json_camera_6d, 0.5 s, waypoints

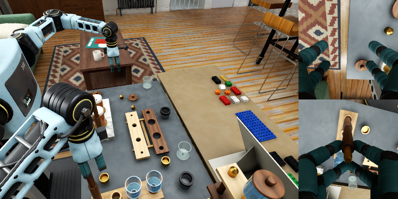R -150 173 484, -1 75 66, -48 -59 65, 12, tips 19 -14 130, 19 13 130, -19 5 127, -19 -5 127. L -208 -197 1088, -2 74 67, 30 64 -70, 61, tips 19 38 131, 19 -39 131, -19 -39 131, -19 39 131. Base. Camera 731, 2 -75 -67
{"right": {"position": [-0.150, 0.173, 0.484], "rotation": [-0.877, 0.310, -0.367, -0.480, -0.589, 0.650], "gripper": 0.012, "thumb": [0.019, -0.014, 0.130], "index": [0.019, 0.013, 0.130], "middle": [-0.019, 0.005, 0.127], "ring": [-0.019, -0.005, 0.127]}, "left": {"position": [-0.208, -0.197, 1.088], "rotation": [0.953, -0.187, 0.238, 0.302, 0.642, -0.705], "gripper": 0.061, "thumb": [0.019, 0.038, 0.131], "index": [0.019, -0.039, 0.131], "middle": [-0.019, -0.039, 0.131], "ring": [-0.019, 0.039, 0.131]}, "base": [0.000, 0.000, 0.000]}

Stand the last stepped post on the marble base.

{"right": {"position": [-0.099, 0.072, 0.530], "rotation": [-0.988, 0.088, -0.126, -0.153, -0.651, 0.743], "gripper": 0.000, "thumb": [0.018, 0.006, 0.121], "index": [0.019, -0.018, 0.112], "middle": [-0.019, -0.015, 0.115], "ring": [-0.019, 0.015, 0.115]}, "left": {"position": [-0.207, -0.197, 1.089], "rotation": [0.953, -0.187, 0.239, 0.302, 0.641, -0.706], "gripper": 0.061, "thumb": [0.019, 0.039, 0.131], "index": [0.019, -0.039, 0.131], "middle": [-0.019, -0.040, 0.131], "ring": [-0.019, 0.039, 0.131]}, "base": [0.000, 0.000, 0.000]}
